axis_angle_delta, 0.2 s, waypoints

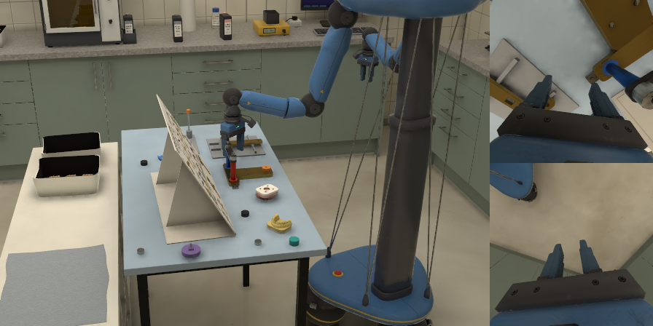R 600 -308 106, 0 0 -100, 94 34 0, 33. L 197 612 49, -1 -1 -100, -39 92 0, 72. Base. Camera -1888 1560 1065, 82 -39 -42, -43 -90 0

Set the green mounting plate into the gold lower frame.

left position: 2.9 4.1 0.2; rotation: 0.10 -0.05 0.99 2.5
base: 0.0 0.0 0.0
